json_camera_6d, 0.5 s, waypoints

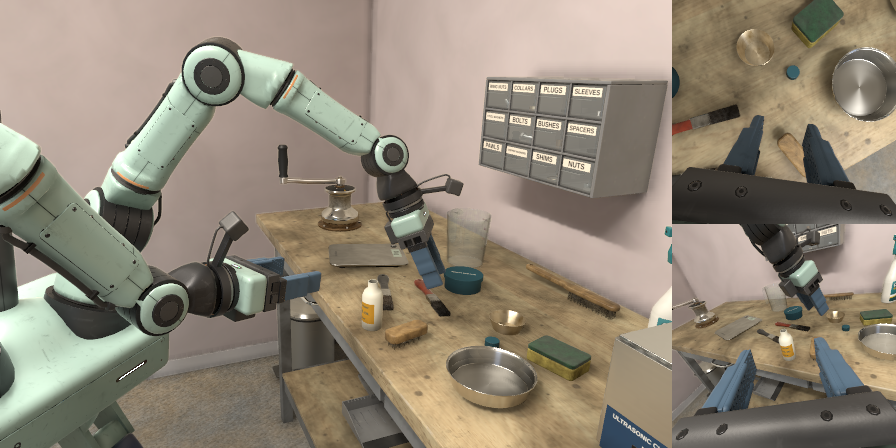R -62 74 741, 66 -6 75, 74 23 -63, 67. L 172 88 883, 41 90 16, -28 29 -91, 46. Camera 467, 0 -95 -30
{"right": {"position": [-0.062, 0.074, 0.741], "rotation": [0.136, -0.972, -0.191, 0.742, 0.228, -0.631], "gripper": 0.067}, "left": {"position": [0.172, 0.088, 0.883], "rotation": [0.868, -0.328, -0.372, -0.283, 0.289, -0.915], "gripper": 0.046}}

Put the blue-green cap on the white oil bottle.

{"right": {"position": [0.025, 0.140, 0.897], "rotation": [0.201, -0.968, -0.150, 0.602, 0.243, -0.761], "gripper": 0.067}, "left": {"position": [0.257, 0.156, 0.872], "rotation": [0.815, -0.301, -0.494, -0.423, 0.272, -0.864], "gripper": 0.046}}
